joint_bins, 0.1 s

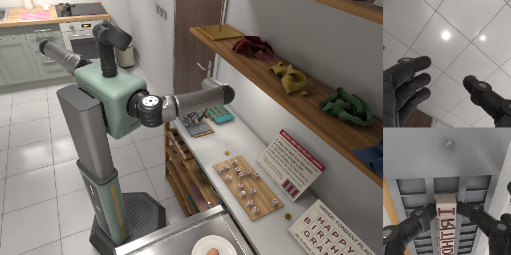R joints 94 30 -113 90 -61 12 -10, 549 -125 76, -6 20 -98, -94 32 12, 18, tips 0 -20 144, 23 79 145, 0 16 145, -23 78 145. L joints 46 98 -88 84 -49 10 0, 251 700 -6, -1 0 -100, -19 98 0, 40, tips 0 29 145, 23 -28 147, 0 -28 147, -23 -28 147. Torso joints 804. Base. Camera -474 -856 1104, 60 45 -66, 64 -76 6

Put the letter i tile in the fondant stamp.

129 124 127 127 125 125 131 6 128 126 129 128 128 128 128 131 130 128 128 128 128 128 128 128 128 128 128 81 128 128 128 128 128 128 128 128 128 128 128 128 128 128 128 128
